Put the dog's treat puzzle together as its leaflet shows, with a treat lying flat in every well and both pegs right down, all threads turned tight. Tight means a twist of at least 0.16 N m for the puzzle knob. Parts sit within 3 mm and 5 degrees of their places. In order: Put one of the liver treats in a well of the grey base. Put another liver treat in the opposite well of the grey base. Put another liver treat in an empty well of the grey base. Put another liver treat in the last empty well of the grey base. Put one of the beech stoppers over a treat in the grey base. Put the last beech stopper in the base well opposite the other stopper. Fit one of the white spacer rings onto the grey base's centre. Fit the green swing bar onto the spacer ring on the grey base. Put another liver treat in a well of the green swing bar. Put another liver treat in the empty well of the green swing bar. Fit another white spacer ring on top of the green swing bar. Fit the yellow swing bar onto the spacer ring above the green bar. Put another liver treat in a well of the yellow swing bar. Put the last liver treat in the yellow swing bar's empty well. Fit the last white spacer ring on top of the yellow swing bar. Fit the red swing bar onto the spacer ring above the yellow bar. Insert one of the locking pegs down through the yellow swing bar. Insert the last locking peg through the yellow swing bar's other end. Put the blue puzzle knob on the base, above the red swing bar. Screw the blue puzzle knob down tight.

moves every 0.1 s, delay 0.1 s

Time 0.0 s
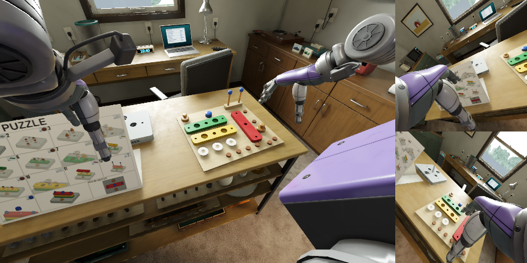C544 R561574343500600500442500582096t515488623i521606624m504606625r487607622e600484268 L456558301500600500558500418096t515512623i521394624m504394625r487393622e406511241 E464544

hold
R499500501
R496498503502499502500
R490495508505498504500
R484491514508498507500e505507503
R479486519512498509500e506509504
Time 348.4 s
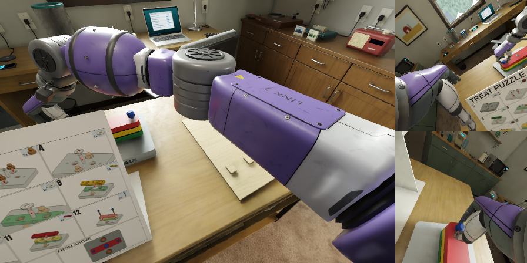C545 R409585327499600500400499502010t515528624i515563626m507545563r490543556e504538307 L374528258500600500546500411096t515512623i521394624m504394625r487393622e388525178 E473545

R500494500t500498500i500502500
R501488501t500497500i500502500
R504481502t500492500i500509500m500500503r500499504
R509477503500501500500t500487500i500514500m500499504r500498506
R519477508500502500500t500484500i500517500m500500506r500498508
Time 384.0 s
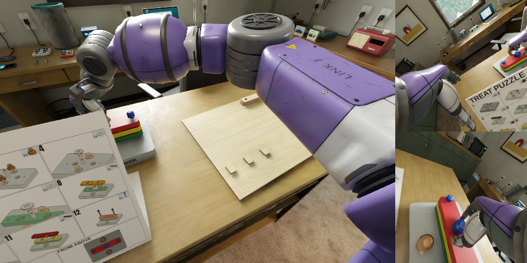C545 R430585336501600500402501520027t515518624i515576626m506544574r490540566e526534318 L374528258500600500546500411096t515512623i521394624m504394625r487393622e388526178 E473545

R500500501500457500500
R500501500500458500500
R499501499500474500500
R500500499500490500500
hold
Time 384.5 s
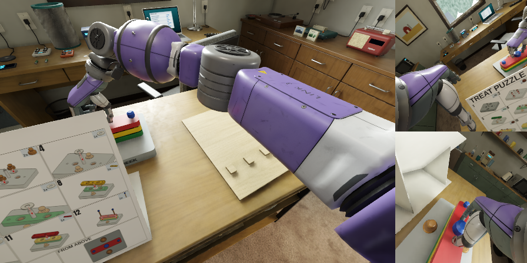C545 R430585336501600499409500459027t515518624i515576626m506544574r490540566e514539312 L374528258500600500546500411096t515512623i521394624m504394625r487393622e388525178 E473545

R500500501
hold
hold
hold
hold
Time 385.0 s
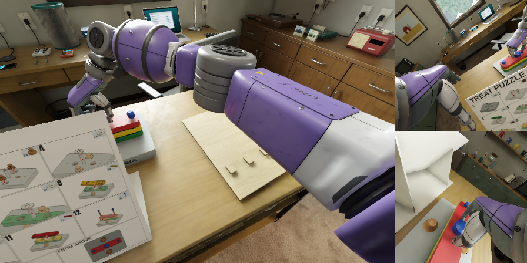C545 R430585336501600500409500458027t515518624i515576626m506544574r490540566e513539312 L374528258500600500546500411096t515512623i521394624m504394625r487393622e388525178 E473545

Rt500505500i500494500
hold
Rt500505500i500494500
Rt500504500i500493500
Rt500504500i500498500
Rt500504500i500499499
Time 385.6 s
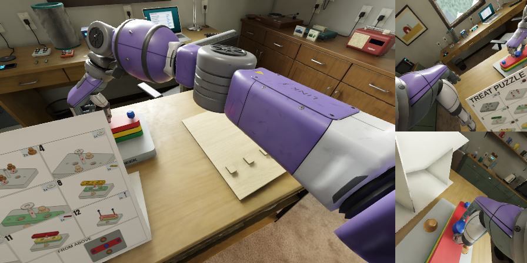C545 R430585336501600500409501458017t516524625i515570626m506544574r490540566e513539312 L374528258500600500546500411096t515512623i521394624m504394625r487393622e388525178 E473545

Rt500505499i501491498
Rt500515496i502480495m500500497r500500498
Rt502524492i504470490r500500497
Rt503527490i505469488m500500497
Rm500500497r500500497
Rm500500497r500500497
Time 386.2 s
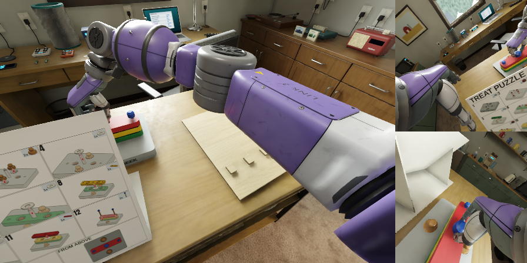C545 R430585336501600500409500458015t515526624i515568626m506544571r490540563e513539312 L374528258500600500546500411096t515512623i521394624m504394625r487393622e388525178 E473545

Rt502526491m500500497
Rm500500497r500501497
hold
R501500501501509500500m500500497r500501497e513496507
R501500501501525500500
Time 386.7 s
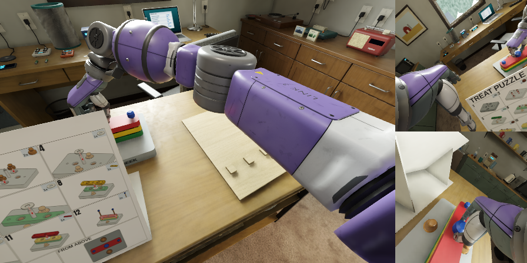C545 R430585336501600500407501463015t516525624i515567625m507544566r490542558e515538313 L374528258500600500546500411096t515512623i521394624m504394625r487393622e388525178 E473545

R501500501500536500500t502527491i505471489m500500497r500501498
R501500501500539500500
R501500500500541500500e518475505
R501500500500540500500
R501500500500540500500
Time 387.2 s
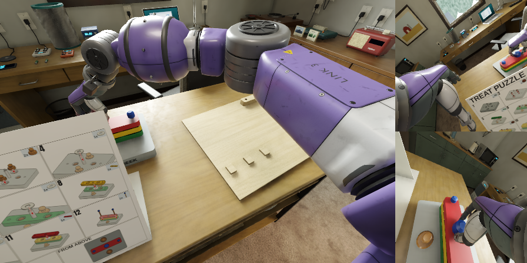C545 R430585337501600500405501531015t514526624i518568626m507544563r490543556e526529318 L374528259500600500546500411096t515512623i521394624m504394625r487393622e388526178 E473545

R501500500500541500500
R501500500500540500500t505526491m500501499r500501499
R501500500501539499500e477488490
R501499500501530499500
R501499500501516499500
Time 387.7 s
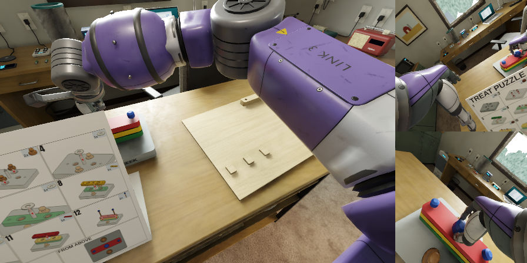C545 R430585337500600500447500585015t515526624i518567626m507545562r490543556e518523314 L374528258500600500546500411096t515512623i521394624m504394625r487393622e388526178 E473545

Rt505527491
hold
hold
Rt502514497i500484496
Rt499500500i500499500
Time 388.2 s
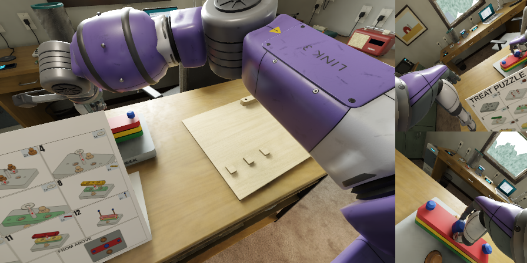C545 R430585337501600501451500587016t516525624i518568626m507545562r490543555e517522313 L374528259500600500546500411096t515512623i521394624m504394625r487393622e388526178 E473545

Rt499499500i500501500
Rt499499500i501501500
Rt499499500i500501500
Rt500498500i501502500
Rt499494499i499506499m500499504r500498504
Rt500495500i498506499m500498507r500497506
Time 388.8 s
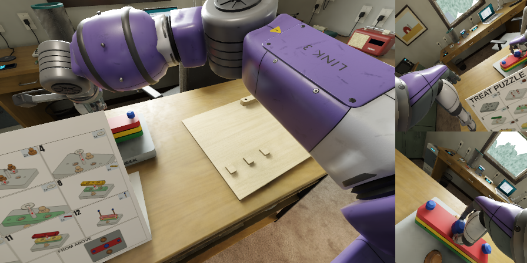C545 R430585337501600500451500587022t515521624i518572626m507545563r490543556e517522313 L374528259500600500546500411096t515512623i521394624m504394625r487393622e388526178 E473545

Ri497503499m500499509r500497507
Rr500499506
Rm500500505r500500504
Rr500500503
hold
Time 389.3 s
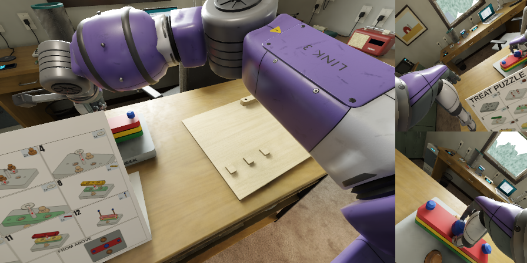C545 R430585337501600500451500587027t515518624i515576625m507543574r490540566e517522313 L374528258500600500546500411096t515512623i521394624m504394625r487393622e388526178 E473545

hold
R500501499499479500500
R500501499499459500500
R501500501500456501500e523510510
R500499501500457501500
R499499501500459501500
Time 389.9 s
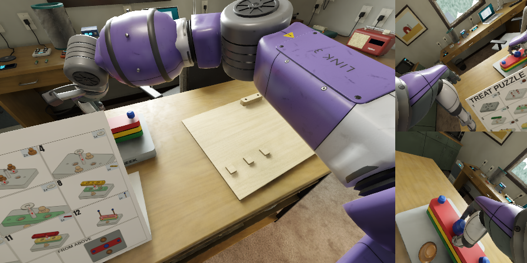C545 R430585336501600500410501543027t515518624i515576625m507543574r490540566e526526317 L374527258500600500546500411096t515512623i521394624m504394625r487393622e387525178 E473545

R500499501499459501500
R500500501499460500500
R500500501500458500500
R500500500500459500500
R500501499500472500500
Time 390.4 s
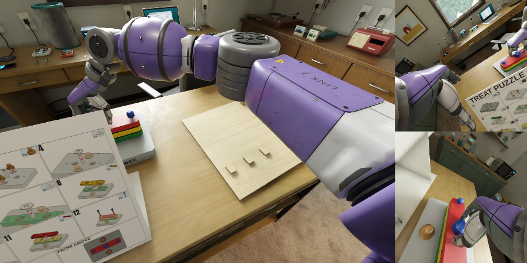C545 R430585337501600500403501475026t515518624i515576625m507543574r490540566e517538314 L374527258500600500546500411096t515512623i521394624m504394625r487393622e388525178 E473545

R500501499
R500500500501498500500
hold
R500500501
hold
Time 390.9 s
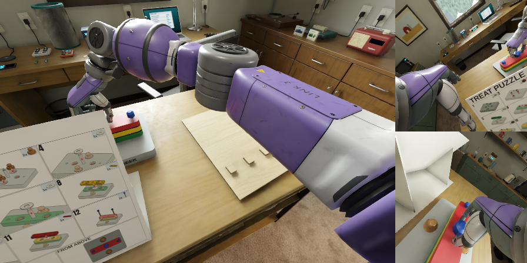C545 R430585337501600500409500459026t515518624i515576625m507543574r490540566e514538313 L374528258500600500546500411096t515512623i521394624m504394625r487393622e388525178 E473545

hold
Rt500502500i500499500
Rt500505500i500496500
hold
Rt500504500i500496500
Rt500504500i500496500
Ri500496500
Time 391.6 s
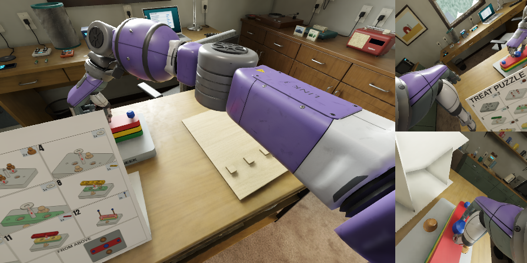C545 R430585337501600500409501459019t516523624i515571625m507543574r490540566e514538313 L374528258500600500546500411096t515512623i521394624m504394625r487393622e388525178 E473545

Rt500504500i500501500
Rt500504499i501496499
Rt501515496i502485496m500500498r500501498
Rt502524492i503475492m500500497r500500497
Rt502526491i503473491m500500497
Rt502526491i503473491m500500497r500500497
Ri504473491m500500497r500500497
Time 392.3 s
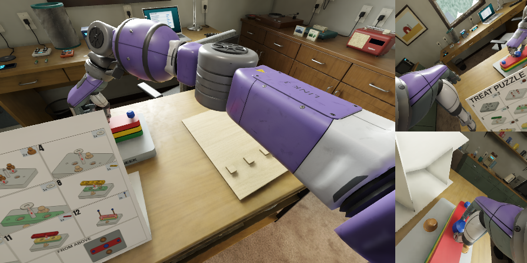C545 R430585336501600500409501459015t516526624i515569625m507543571r490540563e514538313 L374527258500600500546500411096t515512623i521394624m504394625r487393622e388525178 E473545

Rm500500497
Rm500500497r500501497
R500499500500502500500
R500500500500515500500t502526491m500500497r500501497
R500500501500530500500
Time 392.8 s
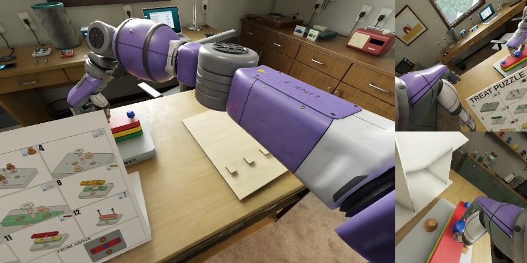C545 R430585336501600500407501462015t515526624i515569625m507543567r490541559e517538314 L374528258500600500546500411096t515512623i521394624m504394625r487393622e388525178 E473545

R500499501500538500500
R500500500500540500500m500501498r500501498
R500500500500540501500
R501500500500540501500
R500500500500539500500
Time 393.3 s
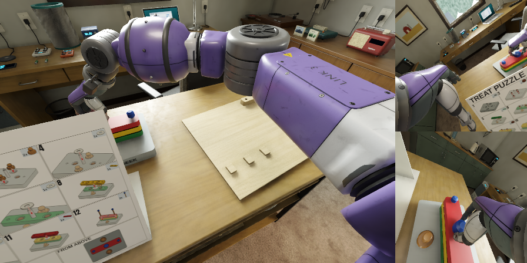C545 R430585336500600500405500531015t516526624i515569625m507544563r490542556e527530318 L374528258500600500546500411096t515512623i521394624m504394625r487393622e388525178 E473545

R500500501500539500500
R500500501500541500500e481487492
R500499501500539500500
R501499501500525500500
hold
